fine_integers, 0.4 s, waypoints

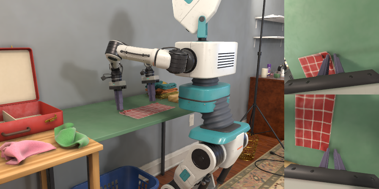R 532 -137 27, -16 0 -99, 99 1 -16, 18. L 518 176 26, -16 1 -99, 98 -14 -15, 18. Base. Camera -621 1139 421, 69 -70 -20, -71 -70 0
53232,-13747,2680,-21248,-21462,1652,1771,51789,17560,2621,-22869,-19842,1693,1801,0,0,0

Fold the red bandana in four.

54485,-13788,4553,-20748,-23005,540,1771,53646,18837,4330,-24975,-18514,603,1801,0,-2,0
